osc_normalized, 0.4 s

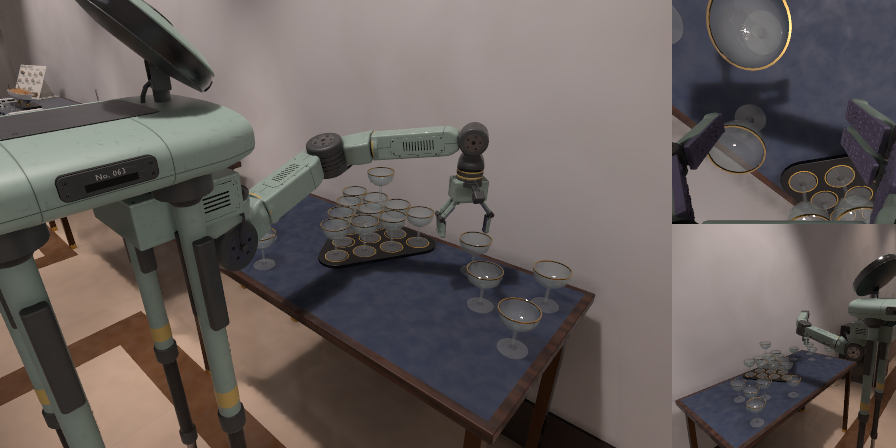R 769 -267 184, 0 0 -100, -74 68 0, 106. Base. Camera -186 -748 714, 64 63 -44, 69 -72 -3

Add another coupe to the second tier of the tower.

[-0.132, -0.423, -0.175, -0.004, -0.003, 0.046, -0.76, 0.000, 0.000, 0.000]
